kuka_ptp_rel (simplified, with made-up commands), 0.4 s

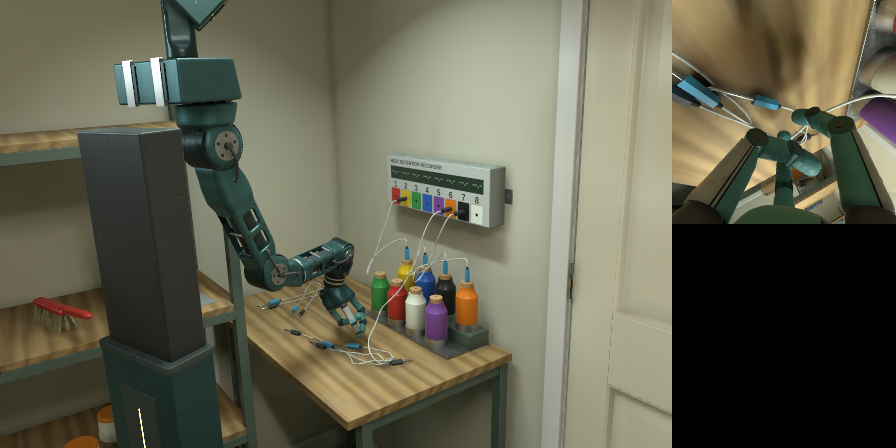R joints 5 15 78 13 -99 66, 479 -71 52, 15 -41 -90, 31 -84 44, 29, tips 0 29 106, 17 10 152, -17 10 152. Torso joints 796. Base. Camera -727 -948 755, 77 59 -25, 60 -80 -5

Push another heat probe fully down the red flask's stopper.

PTP_REL {A1 -1.77, A2 -0.97, A3 -3.27, A4 0.15, A5 5.01, A6 0.72}
